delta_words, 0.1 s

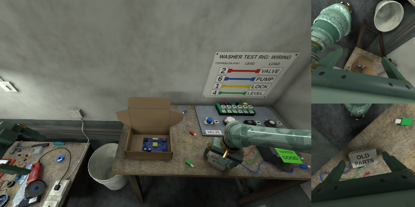R 286 580 252, -1 100 0, -89 -1 47, 104. L -409 408 200, 41 91 10, -24 0 97, 110. Base. Head -13 42. Camera 614, 0 67 74, 100 0 0

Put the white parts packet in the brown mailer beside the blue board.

R down 13 tipaway 0 L right 0 B500500500 E501500
